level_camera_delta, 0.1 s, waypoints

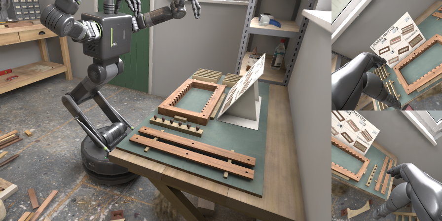R -155 85 1009, 0 100 0, 88 0 -48, 96, tips 15 -12 123, 21 106 124, 4 106 125, -13 107 122, -28 104 102. L 122 109 1333, 0 100 0, -88 0 48, 96, tips 15 12 123, 21 -106 124, 4 -106 125, -13 -107 122, -28 -104 102. Base. Camera 1333, 2 47 88, 100 -5 0

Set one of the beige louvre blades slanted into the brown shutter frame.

R502500500500500500500 L502500500500500500500 B561515399
